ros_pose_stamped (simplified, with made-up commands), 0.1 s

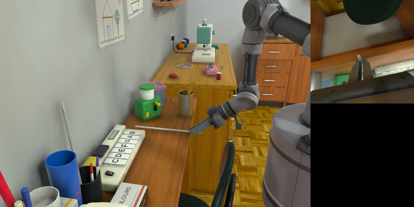R 519 78 17, 53 59 -61, -74 67 0, 7. Camera -295 720 571, 81 -45 -38, -50 -86 -3
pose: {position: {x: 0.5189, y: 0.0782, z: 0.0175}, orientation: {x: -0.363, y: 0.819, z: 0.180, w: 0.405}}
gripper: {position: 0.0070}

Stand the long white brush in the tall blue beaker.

pose: {position: {x: 0.5191, y: 0.0781, z: 0.0463}, orientation: {x: -0.364, y: 0.819, z: 0.181, w: 0.405}}
gripper: {position: 0.0000}
